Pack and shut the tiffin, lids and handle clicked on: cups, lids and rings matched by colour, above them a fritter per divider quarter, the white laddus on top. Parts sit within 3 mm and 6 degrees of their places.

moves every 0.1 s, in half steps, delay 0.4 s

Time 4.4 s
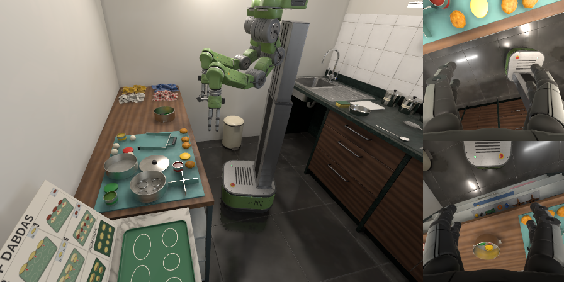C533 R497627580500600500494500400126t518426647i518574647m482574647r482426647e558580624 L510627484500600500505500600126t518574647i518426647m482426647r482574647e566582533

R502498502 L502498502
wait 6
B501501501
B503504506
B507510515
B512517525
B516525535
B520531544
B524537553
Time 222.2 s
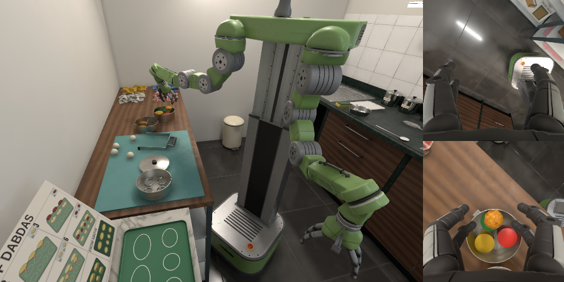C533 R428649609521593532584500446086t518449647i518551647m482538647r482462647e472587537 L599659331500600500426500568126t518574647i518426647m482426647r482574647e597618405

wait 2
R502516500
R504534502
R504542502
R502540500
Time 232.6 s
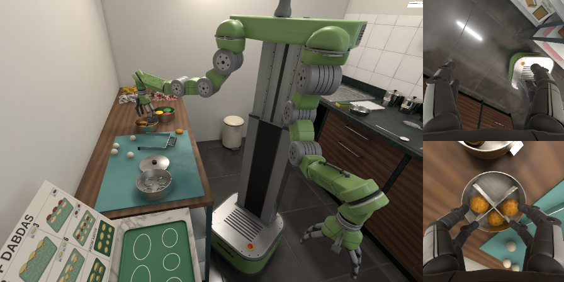C533 R396656557500600500584500446085t518450647i518550647m482540647r482461647e465593522 L598659331500600500426500568126t518574647i518426647m482426647r482574647e597618405

Rt500485499i500518498m500518498r500482498
Rt500483495i500517495m500518495r500482495
Rt500486494i500517492m500518492r500483492
Rt500485491i500518489m500518489r500482489
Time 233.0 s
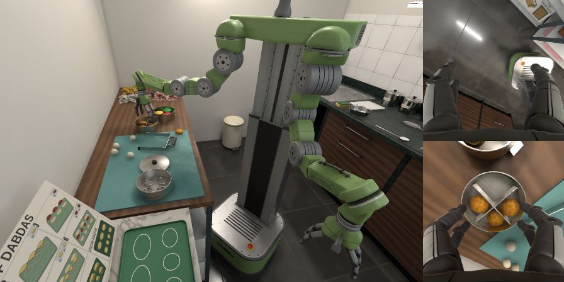C533 R396656557500600500584500446107t518438647i518561647m482561647r482439647e465593522 L598659331500600500426500568126t518574647i518426647m482426647r482574647e597618405

Rt500484488i500520488m500519488r500481488
Rt500483487i500517489m500517489r500483489
Rt500489490
Rm500505496
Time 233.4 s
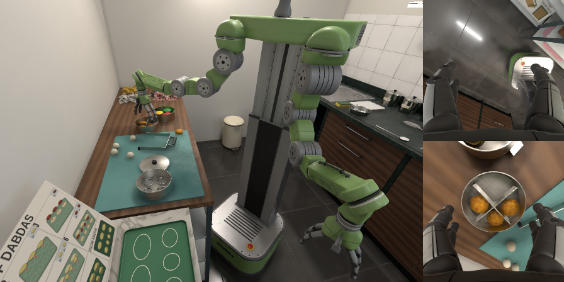C533 R396656557500600500584500446126t518416641i518585640m482585640r482415640e465593522 L598659331500600500426500568126t518574647i518426647m482426647r482574647e597618405

hold
R504504500t500504503i500495503m500495503r500505503
R504522500t500506505
R504542500t500506505i500495503m500494503r500505503
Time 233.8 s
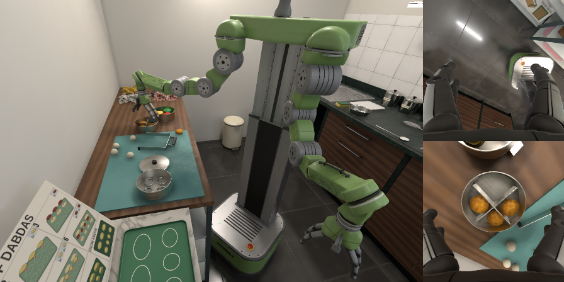C533 R396656557500600500584500446126t518400628i518601629m482602629r482398629e465593522 L598659331500600500426500568126t518574647i518426647m482426647r482574647e597618405

R504550500t500501501m500497502
R504546502t500507504i500488507m500488507r500511507
R504536500t501500500i500499501m500498501r500501501
R502524500t500505503i500492505m500490505r500508505
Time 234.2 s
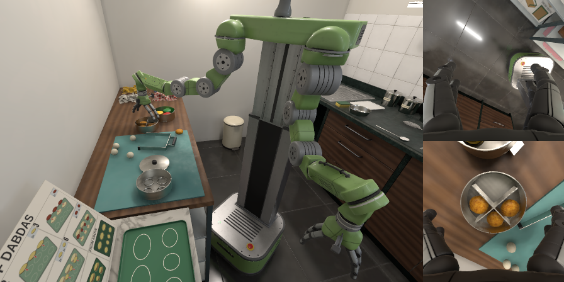C533 R397661557500600500584500446126t518405632i518597632m482597632r482403632e465595522 L598659331500600500426500568126t518574647i518426647m482426647r482574647e597618405

R502514500t500497499i500504497m500505497r500497497
R502510500m500505497
hold
Rr500498499
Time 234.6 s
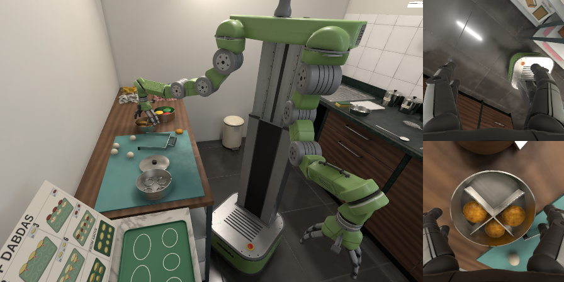C533 R397669557500600500584500446126t519408634i518591636m482590636r482408636e464597522 L598659331500600500426500568126t518574647i518426647m482426647r482574647e597618405

hold
hold
Rt500500502i500495505m500495505r500505505
Rt500512510i500491507m500491507r500510507
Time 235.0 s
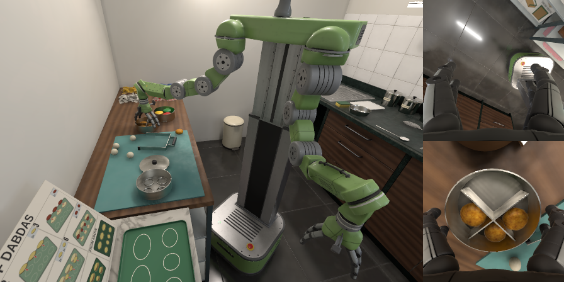C533 R397671557500600500584500446126t519406633i518594634m482594634r482407634e464597522 L598659331500600500426500568126t518574647i518426647m482426647r482574647e597618405

Rt500520513i500490507m500489507r500511507
Rt500516509i500487507m500487507r500513507
Rt500508504i500487506m500487506r500512506
Ri500486506m500488506r500511505
Ri500486506m500487506r500511505
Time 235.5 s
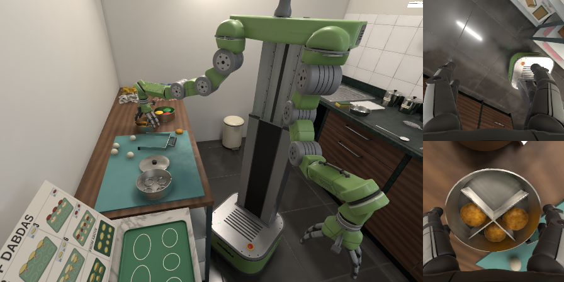C533 R397671557500600500584500446126t519416641i518587639m482587639r482414640e464597522 L598659331500600500426500568126t518574647i518426647m482426647r482574647e597618405

Ri500486506m500487506
Ri500486506
hold
Rr500512506
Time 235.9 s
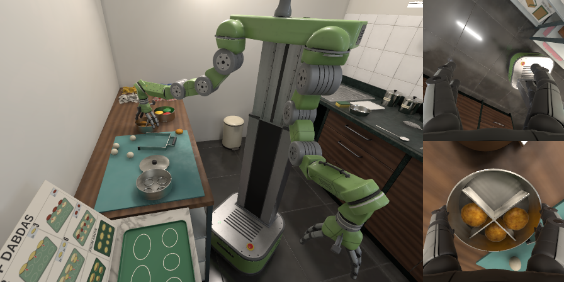C533 R397671557500600500584500446126t519418643i518583641m482583642r482418642e464597522 L599659331500600500426500568126t518574647i518426647m482426647r482574647e597618405

hold
R502496502
R502478502
R504452503
R507420511
R515400522
R530404549
R547424575e514462537
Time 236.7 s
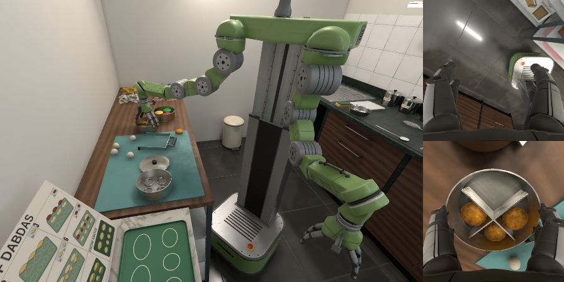C533 R397669557500600499584499446126t519417642i518582642m482582642r482417642e465597522 L598659331500600500426500568126t518574647i518426647m482426647r482574647e597618405

R558456596
R561482601
R560500595
R553502584
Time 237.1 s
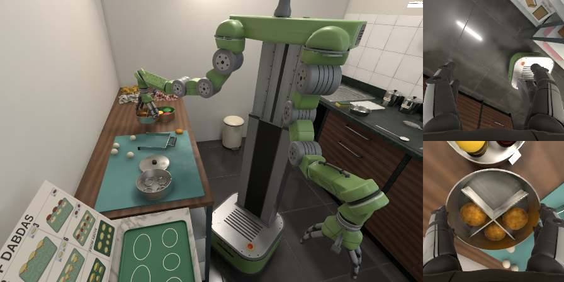C533 R403650567500600500584500446126t519417642i518582642m482582642r482417642e468591526 L599659331500600500426500568126t518574647i518426647m482426647r482574647e597618405

R542504565
R532506547
R522506532
R515506520
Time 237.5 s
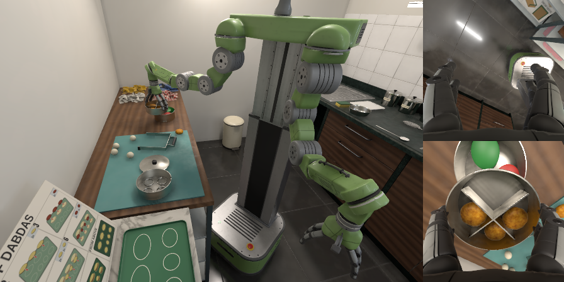C533 R413649585500600499584500446126t519417642i518582642m482582642r482417642e472588536 L598659332500600500426500568126t518574647i518426647m482426647r482574647e597617405

R507506511
R505502505
R504502502
hold
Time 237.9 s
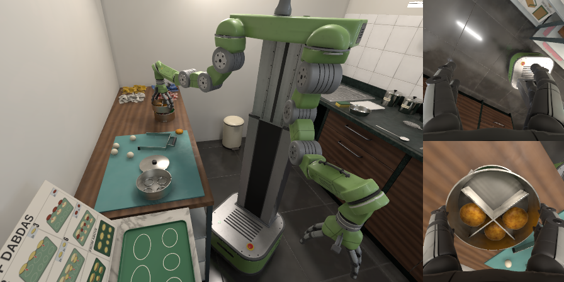C533 R419651595500600499584500446126t519417642i518582642m482582642r482417642e474587540 L599659331500600500426500568126t518574647i518426647m482426647r482574647e597617405

hold
hold
R502498500502500500500
R502502502504500498500
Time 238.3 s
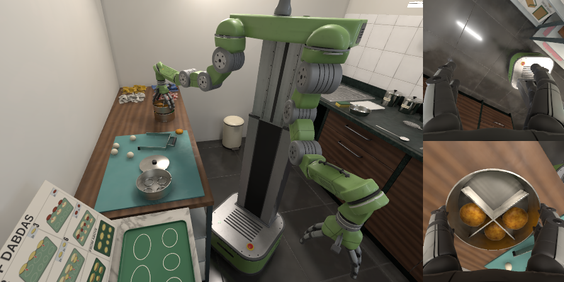C533 R419652596500600500584500446126t519417642i518582642m482582642r482417642e474587541 L598659332500600500426500568126t518574647i518426647m482426647r482574647e597617405

R504504502
R502502500
R502500498
R500498496
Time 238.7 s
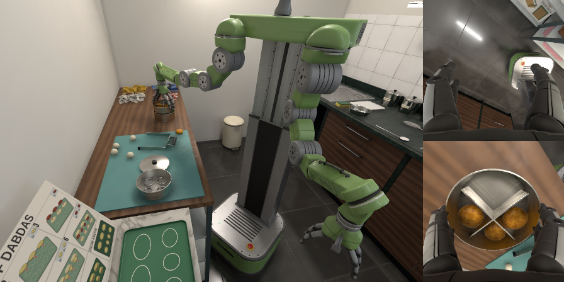C533 R419653596501600501584500446126t519417642i518582642m482582642r482417642e473587541 L599659332500600500426500568126t518574647i518426647m482426647r482574647e597617405

R502500496
R502500498498500502500
R502500500496500502500
R504500502496500502500
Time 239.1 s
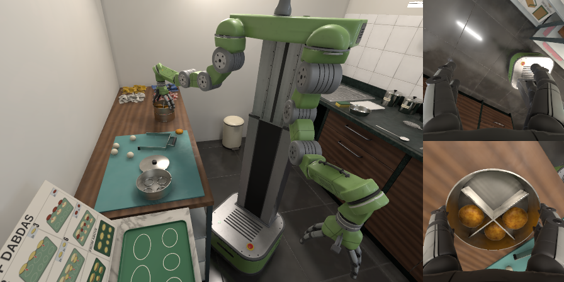C533 R419654596501600501584500446126t519417642i518582642m482582642r482417642e473587541 L598659332500600500426500568126t518574647i518426647m482426647r482574647e597617405

R504500502496500502500
R504500500496500502500
hold
R504498500498500502500
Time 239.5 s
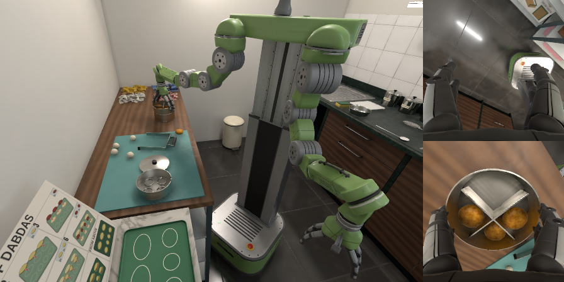C533 R419655596500600500584500446126t519417642i518582642m482582642r482417642e473587541 L598659331500600500426500568126t518574647i518426647m482426647r482574647e597617405

hold
R502498500
hold
R502496500
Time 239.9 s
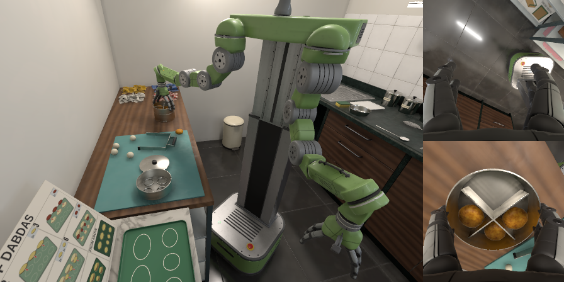C533 R419656596499600498584499446126t519417642i518582642m482582642r482417642e474587542 L599659332500600500426500568126t518574647i518426647m482426647r482574647e597617405

hold
hold
R502498500t500503502i500494503m500494503r500506503
Rt500501500i500500501m500500501r500500501
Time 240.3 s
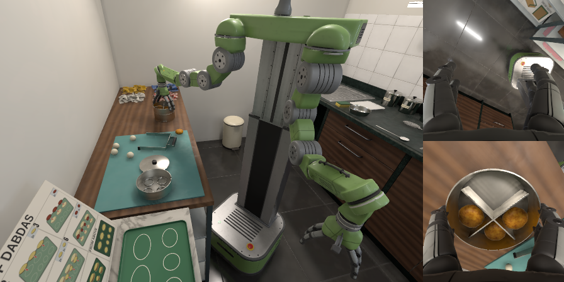C533 R419656596499600497584500446126t519416642i518582642m482582642r482416642e474587542 L599659331500600500426500568126t518574647i518426647m482426647r482574647e597617405

Rt500499499i500501499m500501499r500499499
Rt500499499i500501499m500501499r500499499
Rt500498498i500501498m500501498r500499498
Rt500497498i500502498m500502498r500498498
Rt500493494i500508494m500508494r500492494
Rt500489490i500514491m500513491r500488491
Rt500486488i500516490m500516489r500485489
Rr500489493
Rt500495496m500507496r500494496
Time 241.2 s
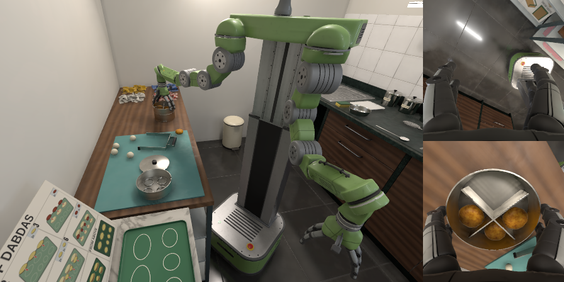C533 R419656596499600497584500446126t519412639i518586638m482586639r482412639e474587542 L599659331500600500426500568126t518574647i518426647m482426647r482574647e597617405

R502496500t500502501i500497502m500497502r500504502
R504478500t500508506i500489506m500489507r500512507
R502456498502500500500t500512509i500487508m500488507r500513508
R502448496515504490500t500512510i500488508m500489507r500513508
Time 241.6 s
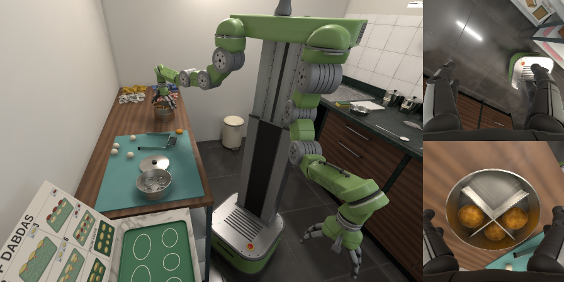C533 R419656596499600497584500446126t519399627i518602629m482602629r482398629e474587542 L599659331500600500426500568126t518574647i518426647m482426647r482574647e597617405

R499452494530508480500t500511508i500488508m500490506r500511508
R497460492539510473500t500510507i500488508m500488508r500511508
R497468492541510471500t500510507i500488508m500488508r500511507
R497478494531506476500t500509506i500489505m500489506r500513505
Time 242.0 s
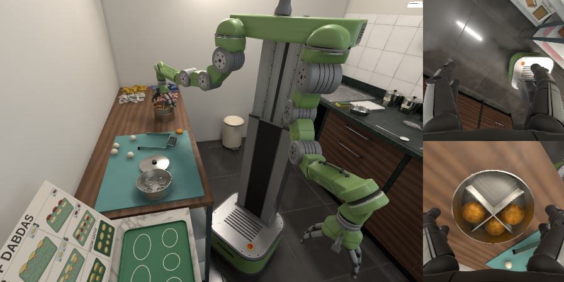C533 R419648596503600504583500444126t519412637i518588638m482588638r482413638e473586540 L599659332500600500426500568126t518574647i518426647m482426647r482574647e597617405

R500486498520504483500t500508504i500487503m500488503r500514503
R502490500513502490500t500508502i500488501m500487501r500511501
R502490500507502495500t500507500i500488500m500488500r500511500
Rt500506500i500489500m500489500r500511500
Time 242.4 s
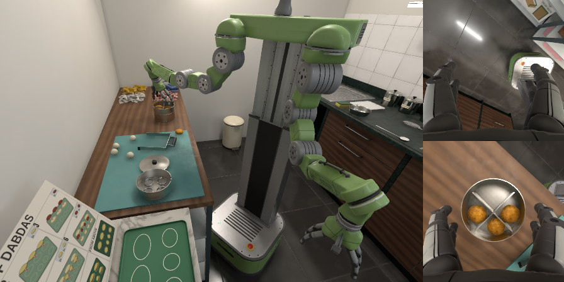C533 R419642595519594526580501440126t519423645i518576646m482576646r482425646e468586532 L598659331500600500426500568126t518574647i518426647m482426647r482574647e597617405

R502496500502500498500t500507500i500489500m500489500r500511500
Rt500510500i500496500m500490500r500509500
R502498500500500500500t500510500i500496500m500496500r500504500
Rt500509500i500496500m500497500r500503500
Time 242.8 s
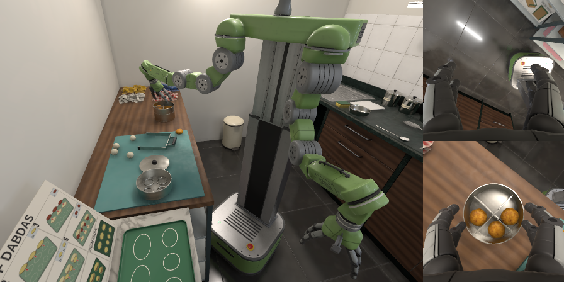C533 R419641595524592532579501438112t519432647i518560647m482560647r482440647e467585531 L599659331500600500426500568126t518574647i518426647m482426647r482574647e597617405

Rt500503500i500498500
Rt500505500i500498500m500484500r500516500
hold
Rm500486500r500514500
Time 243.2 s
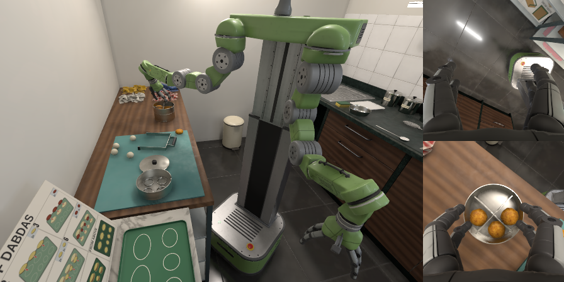C533 R419641595525591532579500438093t519444647i518553647m482552647r482448647e466585531 L598659331500600500426500568126t518574647i518426647m482426647r482574647e597617405

Ri500499500m500488500r500512500
Rm500489500r500511500
Rm500489500r500511500
Rm500490500r500510500
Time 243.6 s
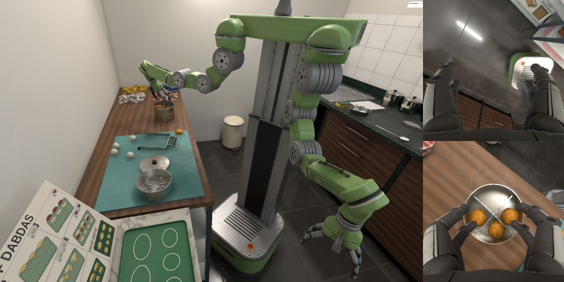C533 R419641595525591532579500438087t519449647i518552647m482536647r482464647e466585531 L599659331500600500426500568126t518574647i518426647m482426647r482574647e597617405

hold
hold
hold
hold
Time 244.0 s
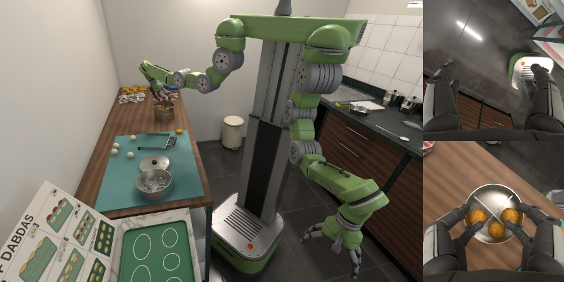C533 R419641595525591532579500438086t519449647i518551647m482525647r482475647e466585531 L599659331500600500426500568126t518574647i518426647m482426647r482574647e597617405

R511512511
R519526520
R516540516
R507544507
R504538502
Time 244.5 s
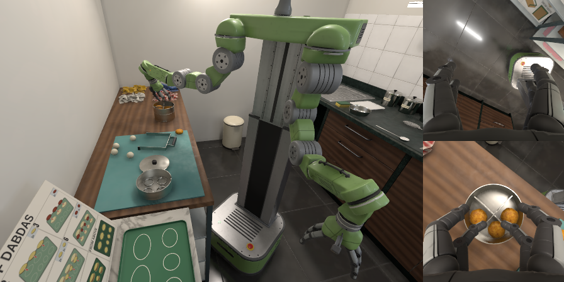C533 R419641596525591532579500438086t519449647i518551647m482521647r482479647e467585531 L599659331500600500426500568126t518574647i518426647m482426647r482574647e597617405

R502526500
R502516500
R502510500
R502504500
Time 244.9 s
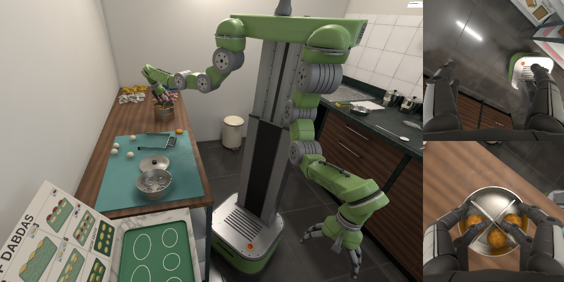C533 R421650598525591532579500438086t519449647i518551647m482521647r482479647e467588532 L599659332500600500426500568126t518574647i518426647m482426647r482574647e597617405

hold
Rr500499499
Rr500498499
Rm500501499
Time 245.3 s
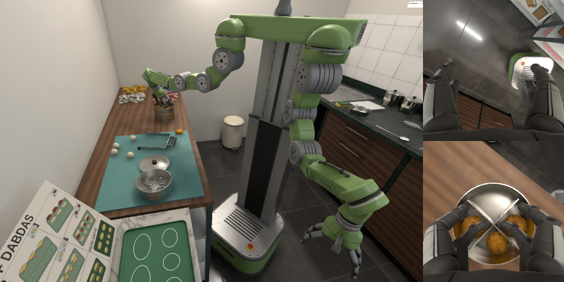C533 R421653598525591532579500438086t519449647i518551647m482521647r482479647e467589532 L599659331500600500426500568126t518574647i518426647m482426647r482574647e597617405

Rr500499500
Rr500500501
Rm500489500r500504501
Rm500490501r500509502
Rm500489500r500510501
Rm500491499r500512499
Rr500510498
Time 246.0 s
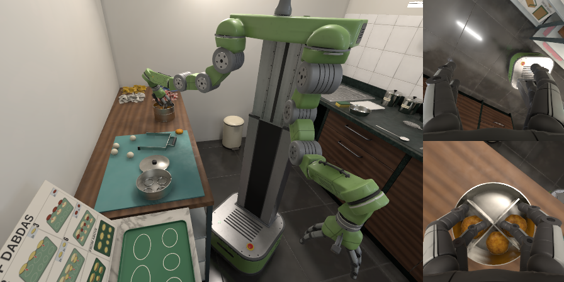C533 R421653598525591532579500438086t519449647i518551647m482520646r482479647e467589532 L599659331500600500426500568126t518574647i518426647m482426647r482574647e597617405

Rm500489497r500513495
Rm500485495r500513495
Rm500483493
Rm500482492
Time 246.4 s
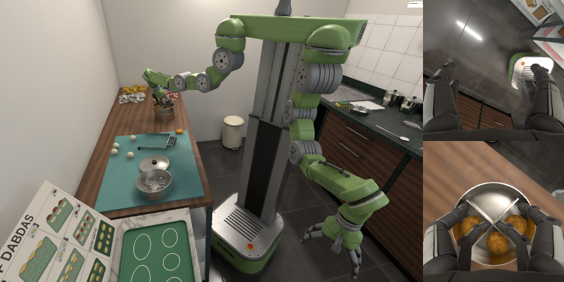C533 R421653598525591532579500438086t519449647i518551647m482511647r482487648e467589532 L599659331500600500426500568126t518574647i518426647m482426647r482574647e597617405

hold
Rm500482491r500513494
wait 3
R502480500
R502458500
R502436500
R503426496
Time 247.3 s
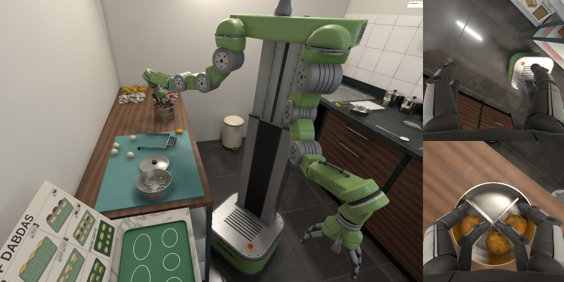C533 R421653598525591532579500438086t519449647i518551647m482509647r482487648e467590532 L599659331500600500426500568126t518574647i518426647m482426647r482574647e597617405

R498426484
R490434469
R482458448
R476478432
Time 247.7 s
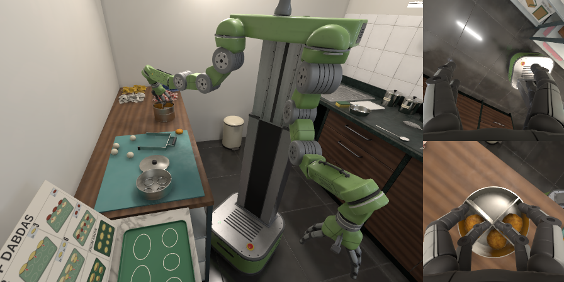C533 R421644598525591532579501439086t519449647i518551647m482508647r482487648e468586532 L598659331500600500426500568126t518574647i518426647m482426647r482574647e597617405

R473494425
R471500425
R473504427
R473504427
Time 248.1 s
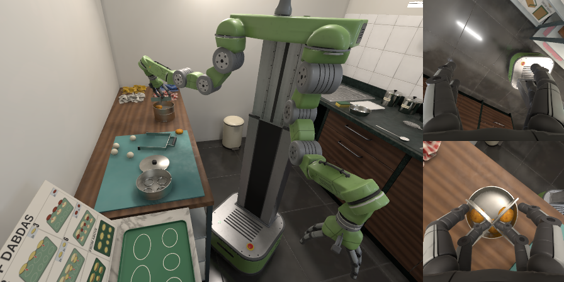C533 R418633590525591532579501439086t519449647i518551647m482508647r482487648e467584527 L599659332500600500426500568126t518574647i518426647m482426647r482574647e597617405

R475510428
R476520432
R481540446
R490560465
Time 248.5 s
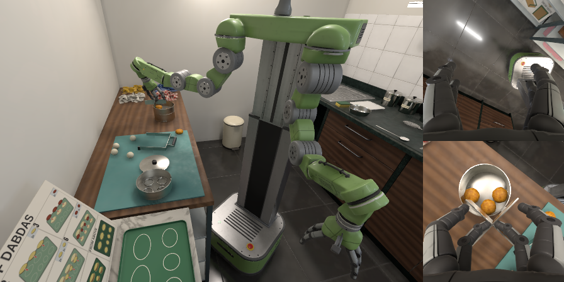C533 R412633574525591533579501439086t519449647i518551647m482508647r482487648e464585519 L598659331500600500426500568126t518574647i518426647m482426647r482574647e597617405

R498572484
R502576496
R502570500
R502560500
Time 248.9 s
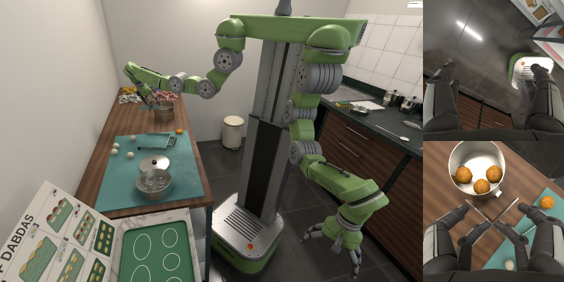C533 R407640561525591533579500438086t519449647i518551647m482508647r482487648e463589513 L598659331500600500426500568126t518574647i518426647m482426647r482574647e597617405

R502544500
R504530500
R502514500
R504510500
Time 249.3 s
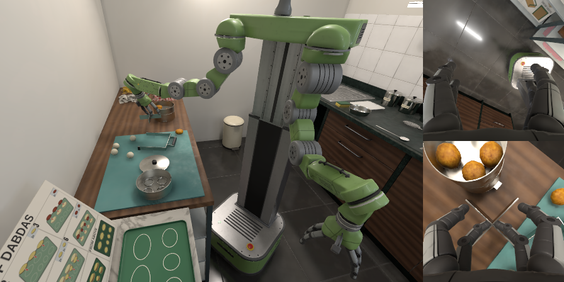C533 R406656560526591532579500438086t519449647i518551647m482508647r482487648e462595513 L598659332500600500426500568126t518574647i518426647m482426647r482574647e597617405

R502504502
R502502502
hold
hold
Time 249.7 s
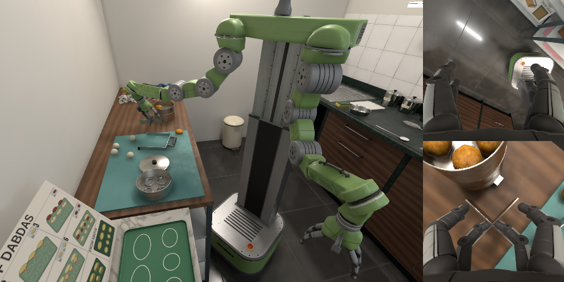C533 R406662560525591532579500438086t519449647i518551647m482508647r482487648e462597513 L598659331500600500426500568126t518574647i518426647m482426647r482574647e597617405

R504498500
hold
R502500500
R504514500
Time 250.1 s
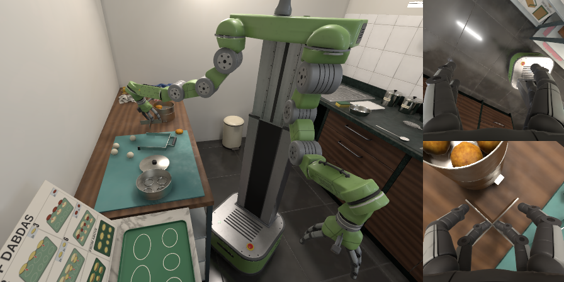C533 R406663560525591532579500438086t519449647i518551647m482508647r482487648e462597513 L598659331500600500426500568126t518574647i518426647m482426647r482574647e597617405

R506528497
R506528497
R502520498
R502514500
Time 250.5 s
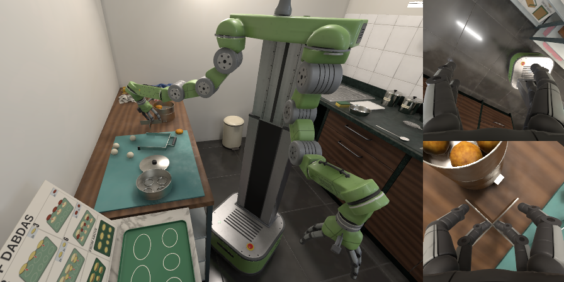C533 R407665560525591532579500438086t519449647i518551647m482508647r482487648e462597513 L599659331500600500426500568126t518574647i518426647m482426647r482574647e597617405

R502510502
R504506500
hold
hold
